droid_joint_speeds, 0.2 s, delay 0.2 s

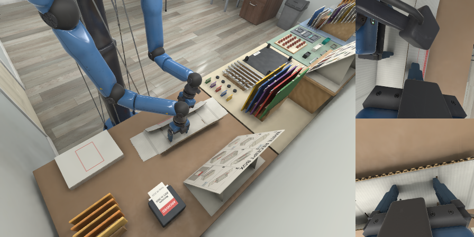R joints -26 11 82 0 -93 45, 465 -33 15, 1 0 -100, -33 -95 0, 93. L joints -12 -2 104 19 -100 -95, 405 70 59, -4 -32 -95, -94 34 -7, 0. Torso joints 720. Base. Camera 735 -501 914, -31 50 -81, 80 60 7

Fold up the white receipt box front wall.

[0.00, -0.01, 0.02, 0.00, -0.01, 0.00, 0.00, -0.01, 0.01, -0.01, 0.00, 0.01, 0.00, 0.99, -0.001, 0.000, 0.000, 0.00]
